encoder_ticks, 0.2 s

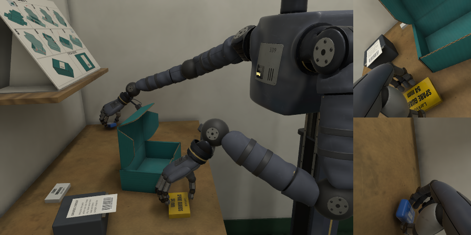R joints 49 57 -57 41 98 -28 -72, 628 -644 32, 23 -46 -86, 89 45 0, 35, tips 15 20 125, 21 69 126, 4 69 125, -13 63 122, -28 65 109. L joints 3 14 -32 123 -2 -84 25, 428 83 33, 0 0 -100, -98 18 0, 54, tips 15 -9 125, 21 -77 126, 3 -80 125, -12 -76 122, -27 -73 109. Torso joints 724. Base. Camera 554 740 487, -19 -93 -31, -98 21 -4
2608,2691,1403,2510,3160,1730,1233,35,15,20,125,21,69,126,4,69,125,-13,63,122,-28,65,109,2080,2202,1686,3447,2023,1092,2335,54,15,-9,125,21,-77,126,3,-80,125,-12,-76,122,-27,-73,109,724,0,0,2048

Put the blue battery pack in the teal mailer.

2627,2728,1385,2568,3117,1713,1305,18,16,34,122,21,62,124,4,66,124,-13,63,122,-28,65,109,2105,2191,1691,3483,2032,1031,2326,52,15,-9,125,21,-71,126,4,-80,125,-12,-70,122,-27,-68,109,724,0,0,2048
